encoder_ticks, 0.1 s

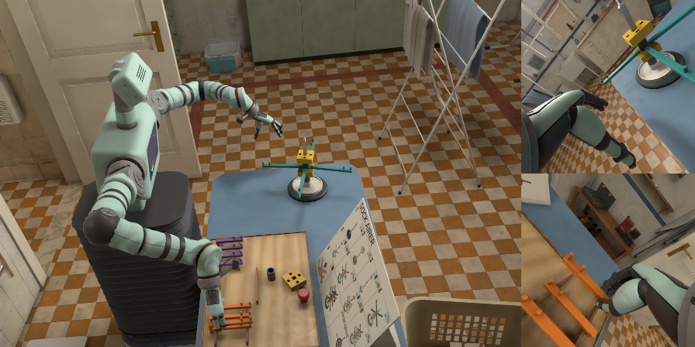R joints 29 113 -53 115 82 -79 145, 341 -586 88, 0 0 -100, 7 -100 0, 7, tips 13 30 104, 20 50 105, 6 50 105. L joints 50 65 -33 122 80 -101 88, 506 240 150, 0 0 -100, -100 0 0, 81, tips 13 10 103, 18 -89 104, 3 -90 105. Torso joints 223. Base. Camera 556 -1429 1256, -5 79 -61, 99 -2 -10
2372,3334,1448,3359,2985,1147,3701,7,13,30,104,20,50,105,6,50,105,2612,2792,1670,3433,2961,901,3049,81,13,10,103,18,-89,104,3,-90,105,223,0,0,2048

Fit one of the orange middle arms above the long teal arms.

2411,3334,1497,3420,2999,1103,3646,0,15,45,99,19,43,102,5,41,102,2612,2792,1670,3432,2961,901,3049,81,13,10,103,18,-89,104,3,-90,105,223,0,0,2048
